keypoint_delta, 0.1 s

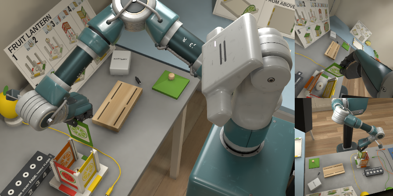R -203 836 629, 4 100 7, 49 -8 87, 0, tips 15 38 125, 24 52 126, 7 52 126, -10 41 61, -21 40 55. Base. Camera 1092, 0 76 65, 100 0 0

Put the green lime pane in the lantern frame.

R501503502496501490501502497t501505499i500498499m500497499r500499500l500500500 B500500500
